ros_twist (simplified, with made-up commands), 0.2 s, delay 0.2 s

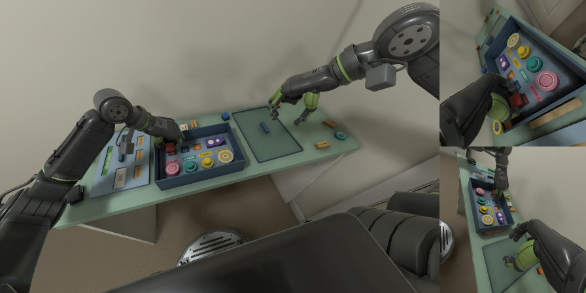R 342 -279 1000, 0 -1 -100, 70 71 0, 43, tips 15 18 124, 24 76 125, 6 76 125, -10 40 66, -21 39 59. L 460 64 850, 20 14 -97, -2 99 14, 25, tips 15 -27 124, 24 -67 125, 6 -67 125, -10 -42 56, -22 -42 51. Base. Head -15 52. Camera 94 -22 1265, 60 -16 -79, -27 -96 0

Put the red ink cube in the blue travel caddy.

right_twist: {linear: {x: 0.000, y: 0.000, z: 0.000}, angular: {x: 0.00, y: 0.00, z: 0.00}}
right_gripper: {position: 0.043}
right_thumb: {thumb_x: 0.000, thumb_y: 0.000, thumb_z: 0.000}
right_index: {index_x: 0.000, index_y: 0.000, index_z: 0.000}
right_middle: {middle_x: 0.000, middle_y: 0.000, middle_z: 0.000}
right_ring: {ring_x: 0.000, ring_y: 0.000, ring_z: 0.000}
right_little: {little_x: 0.000, little_y: 0.000, little_z: 0.000}
left_twist: {linear: {x: 0.000, y: 0.001, z: -0.006}, angular: {x: 0.00, y: 0.00, z: 0.00}}
left_gripper: {position: 0.010}
left_thumb: {thumb_x: 0.005, thumb_y: 0.002, thumb_z: 0.003}
left_index: {index_x: 0.000, index_y: 0.000, index_z: 0.000}
left_middle: {middle_x: 0.000, middle_y: 0.000, middle_z: 0.000}
left_ring: {ring_x: 0.000, ring_y: 0.000, ring_z: 0.000}
left_little: {little_x: 0.000, little_y: 0.000, little_z: 0.000}
cmd_vel: {linear: {x: 0.000, y: 0.000}, angular: {z: 0.00}}
head: {pan: 0.00, tilt: 0.00}
